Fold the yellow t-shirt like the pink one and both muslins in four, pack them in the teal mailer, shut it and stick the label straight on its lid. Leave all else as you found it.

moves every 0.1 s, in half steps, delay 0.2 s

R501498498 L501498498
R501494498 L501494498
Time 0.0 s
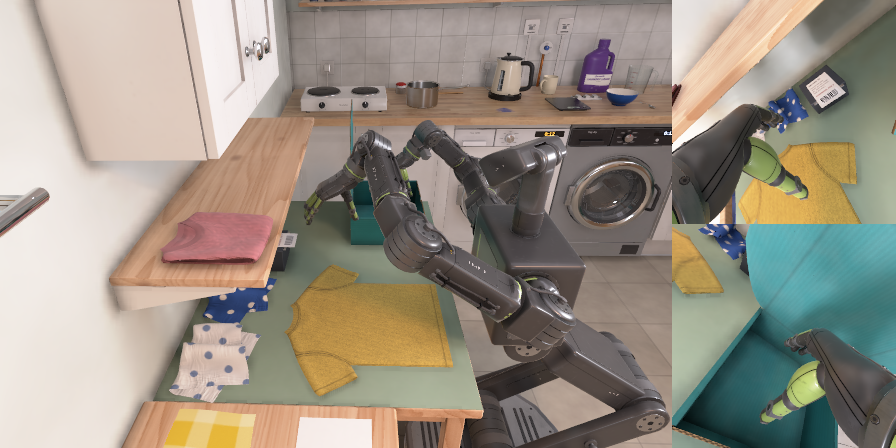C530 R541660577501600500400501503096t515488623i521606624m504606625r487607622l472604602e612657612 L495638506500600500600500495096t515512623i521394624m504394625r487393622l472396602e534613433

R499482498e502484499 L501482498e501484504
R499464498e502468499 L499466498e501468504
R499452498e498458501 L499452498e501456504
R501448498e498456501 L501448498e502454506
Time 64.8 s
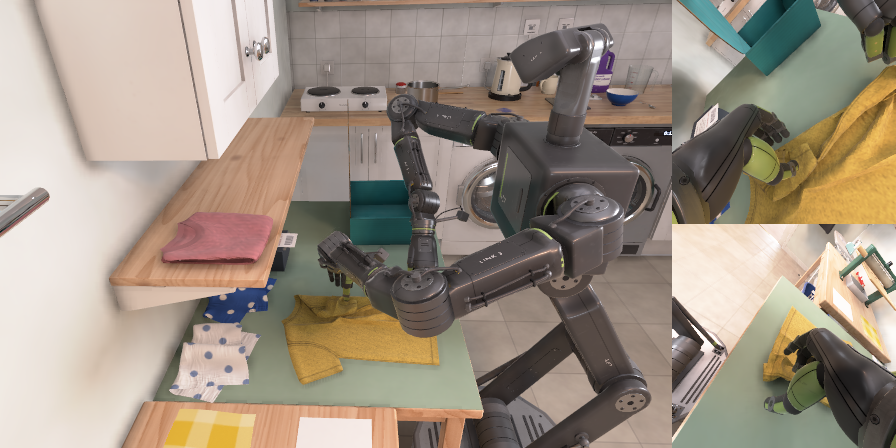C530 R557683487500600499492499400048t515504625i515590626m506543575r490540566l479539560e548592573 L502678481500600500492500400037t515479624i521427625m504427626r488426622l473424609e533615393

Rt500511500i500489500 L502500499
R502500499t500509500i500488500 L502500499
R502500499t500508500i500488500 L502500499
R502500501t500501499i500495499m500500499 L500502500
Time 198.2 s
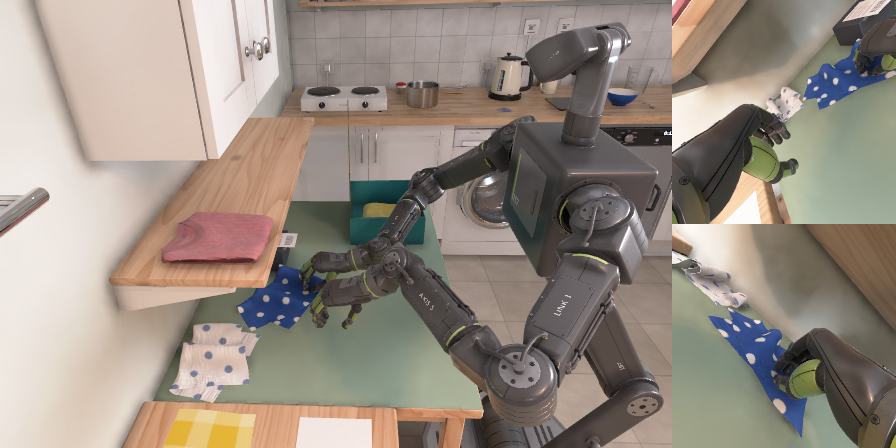C530 R479690494445583502417445495005t515537624i521556625m504557626r487558621l472559609e566644559 L495661435479598501593520471031t515477624i521430625m504430625r488430621l472427609e562624358

R535506501
R537506500
R537506500t499490502
R537506500
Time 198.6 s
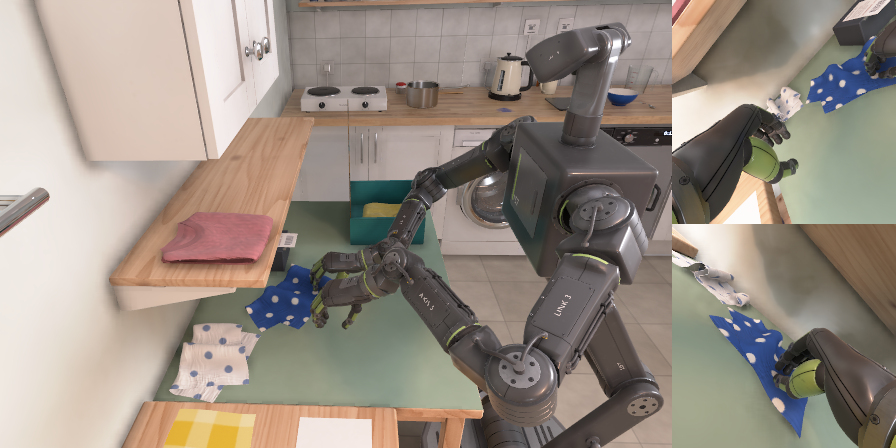C530 R486690494445583502417445495005t515538624i521556625m504557626r487558621l472559609e568645561 L495661435479598501593520471031t515477624i521430625m504430625r488430621l472427609e562624358

R537506498
R533506499
R523506500
hold
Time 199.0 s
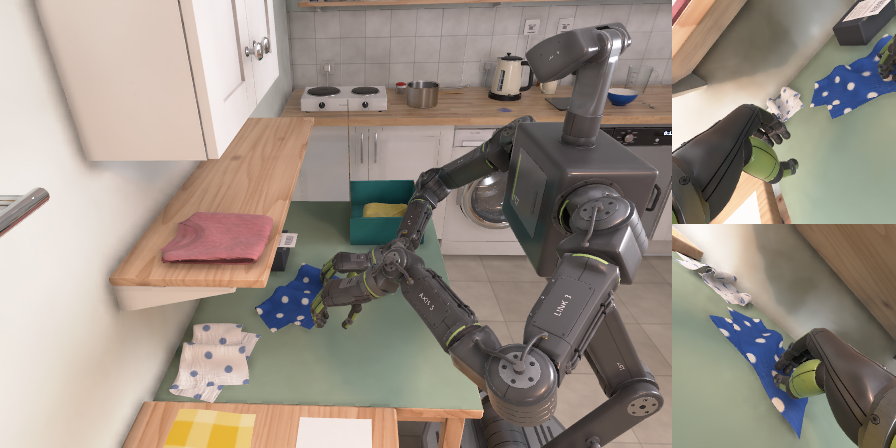C530 R493690494445583502417445495004t515538624i521556625m504557626r487558621l472559609e572646564 L495661435479598501593520471031t515477624i521430625m504430625r488430621l472427609e562624358

Rt500489502
hold
R505504503t500482502i500506500m500506500r500506500l500506500 L499500502500502500500t500498500r500501500l500501500
R507498502499502496500t500474501i500512500m500512500r500510500l500511500 L483510513498508499500t500494499i500503500m500501500
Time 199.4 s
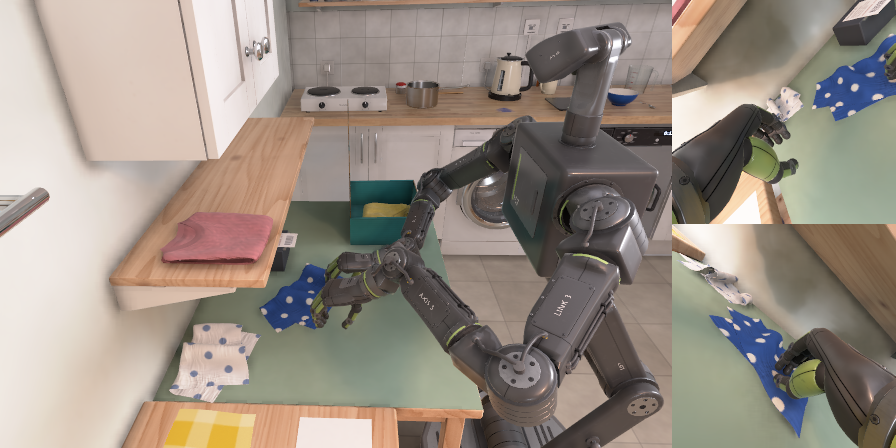C530 R495690494445583502417445495004t515538624i521556625m504557626r487558621l472559609e573646564 L495661435479598501593520471031t515477624i521430625m504430625r488430621l472427609e562624358

R507490504498504492500t500473501i500511500r500510500l500509500 L465520524497514497500t500499500i500501500m501500500
R507486504497504490500t500476500l500506500e490488503 L456524529497518495500m500501500
R507484504498506492500t500482500 L456522529497520495500
R509482502498506492500 L456522529497520497500
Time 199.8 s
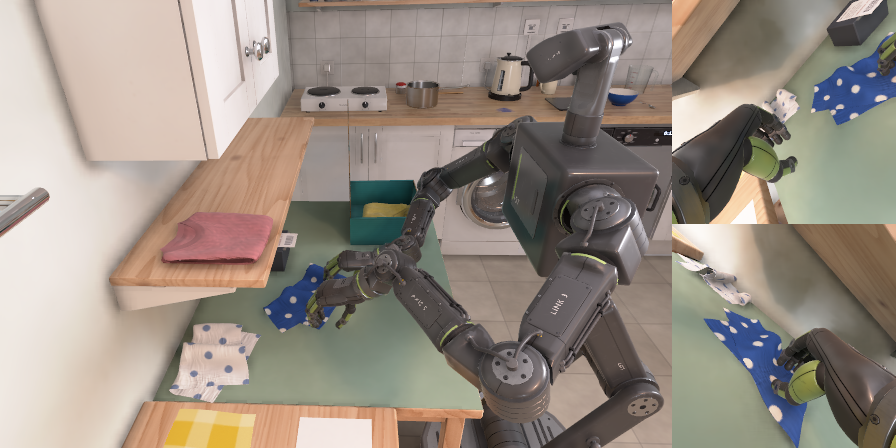C530 R496688494447585502415447497027t515525624i521567625m504567626r487567621l472569609e572646565 L491664438481598501592518465027t515473624i521432625m504431625r488431621l472428609e560624361

R509480502496506493500t500496500 L457524526497520497500
R509480504496508493500t500508500 L463520524497518497500
R509484504495512491500t500514500 L469516525497514497500
R509490504494516487500t500513500 L475512521497510497500
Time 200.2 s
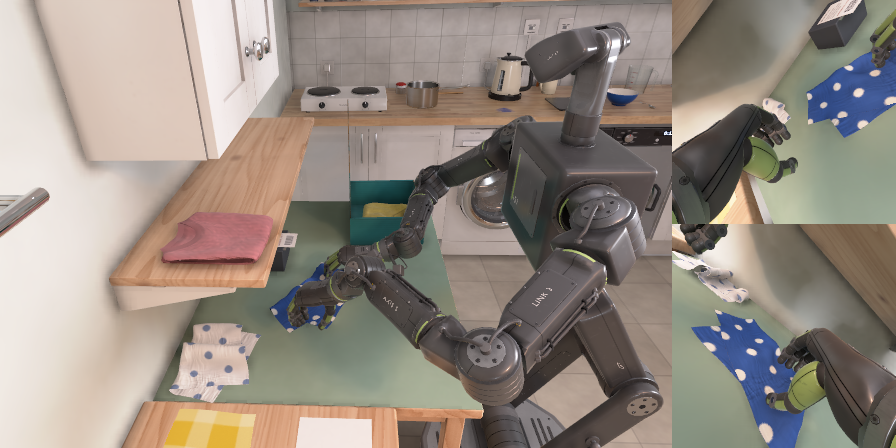C530 R497685495452588502412452502046t515508624i521569625m504569626r487569621l472571609e571644565 L481670444485599501586514451028t515475624i521431625m504431625r488431621l472428609e554624369

R512494505494518485500t500508500 L480510520499508496500
R512496505494520485500t500504500 L482510519501508496500
R512498505494520487500 L484508519499508496500
R510498508494520487500 L484508517499508496500
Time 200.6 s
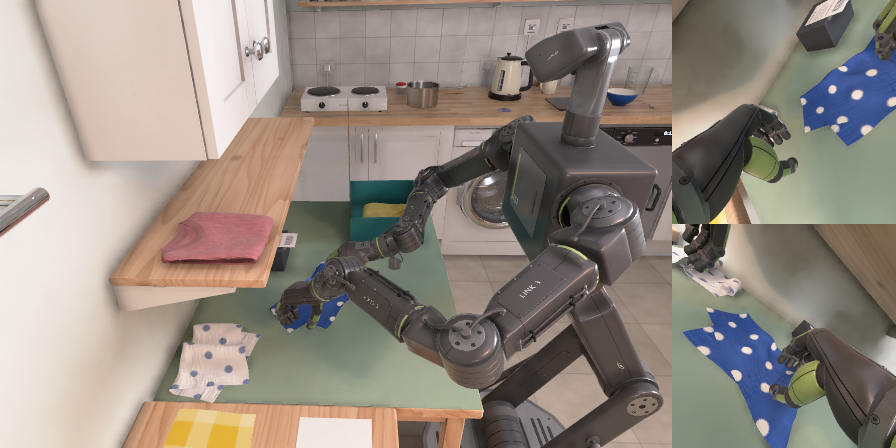C530 R499683496461592504409460513032t515523625i521569625m504569626r487569621l472571609e570645563 L475673449488599500582510443028t515475624i521431625m504431625r488431621l472428609e549624376

R510498508496520485500e488500485 L482508519499508496500
R512498507496520485500e485500483 L483508521499508496500
R510496506494520487500e489502482 L482508519499508498500
R510496508494520487500 L484508517499508498500
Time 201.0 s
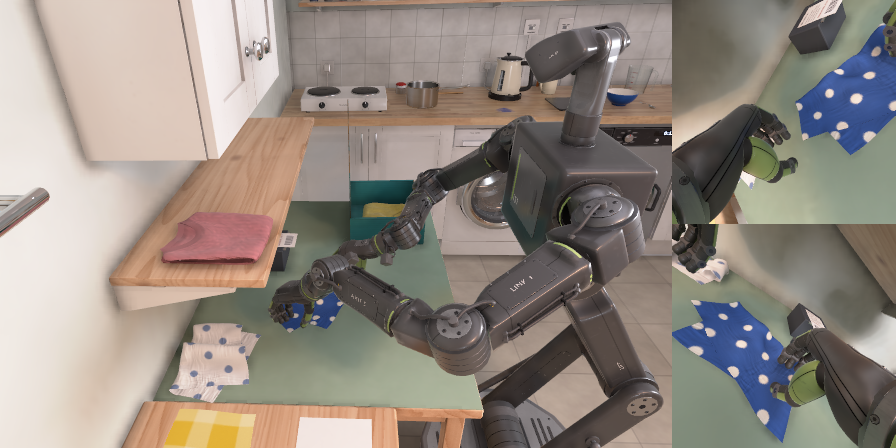C530 R501683498472596505409471528030t515524625i521569625m504569626r487569621l472571609e568646560 L471676453492600500578507438028t515475624i521431625m504431625r488431621l472428609e545624382

R512496507494520485500 L484508519501508496500
R512498507494520485500 L483510521501508496500
R510498506494520485500 L482508519499508496500
R510498506494520485500 L482508519499508496500
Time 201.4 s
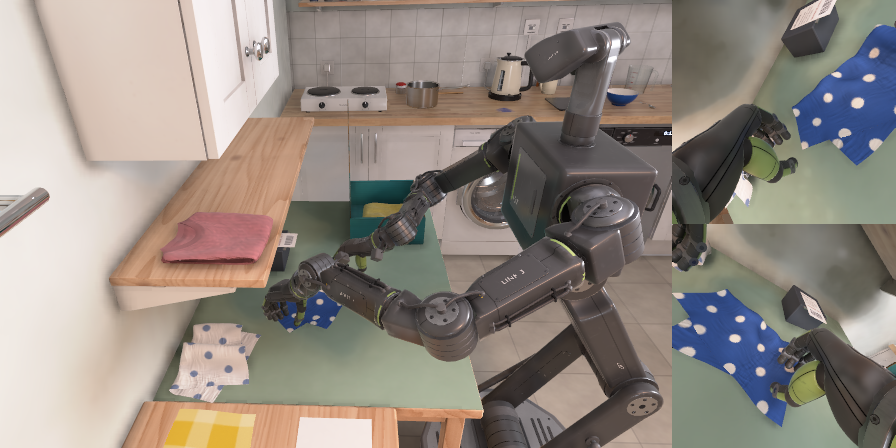C530 R504683499483598504411483543030t515524625i521569625m504569626r487569621l472571609e567646557 L467678457495600501575504433028t515475624i521431625m504431625r488431621l472428609e542624389

R510498508496520486500 L484508519499508496500
R512498507496520486500 L484508519499508496500
R512498507494520487500 L484506517499506498500
R507498504495512491500 L491504511499504498500
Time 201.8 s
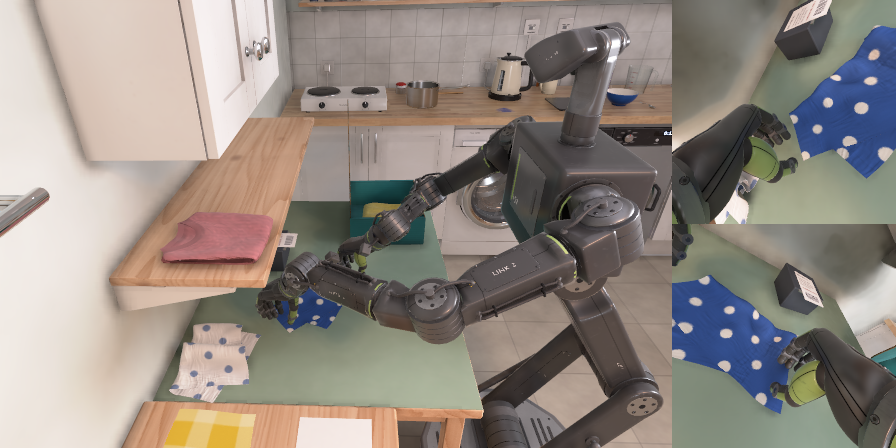C530 R506683501494600502418494557030t515524625i521569625m504569626r487569621l472571609e566648553 L462681462499600500570501429028t515475624i521431625m504431625r488431621l472428609e540624399

hold
hold
hold
hold
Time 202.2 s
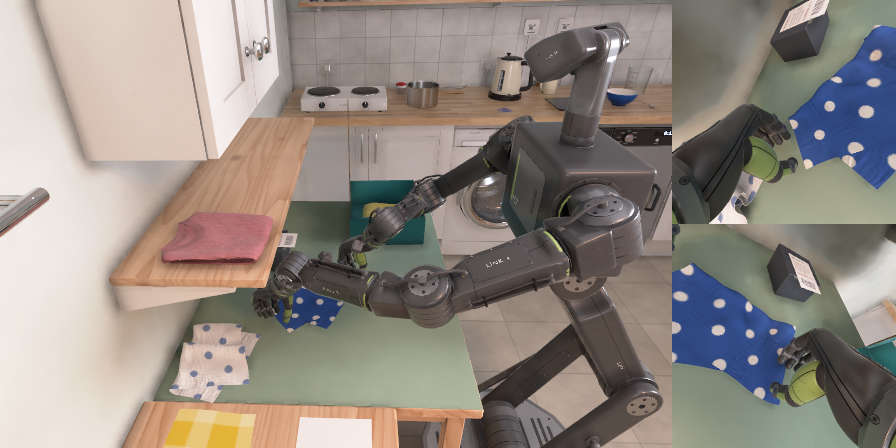C530 R508683502501600499423501564030t515524625i521569625m504569626r487569621l472571609e565648551 L460682464501600500568500427028t515475624i521431625m504431625r488431621l472428609e539623406

hold
L504496499
R501500498 L506496498
hold
R502498499
